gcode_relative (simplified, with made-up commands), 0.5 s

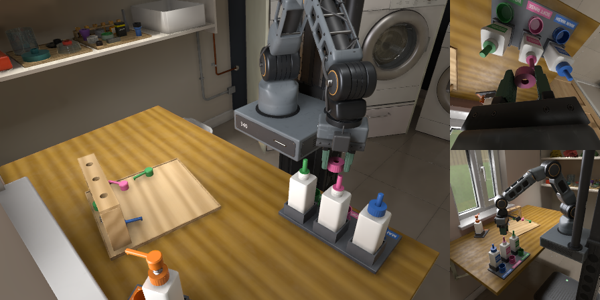R 309 397 226, 0 0 -100, -55 84 0, 35. Base. Camera 849 693 647, -51 -66 -55, -77 64 -5

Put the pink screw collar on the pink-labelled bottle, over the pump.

G91 G1 X-4.2 Y9.8 Z-6.3 A0.0 B0.0 C0.4 S34.1
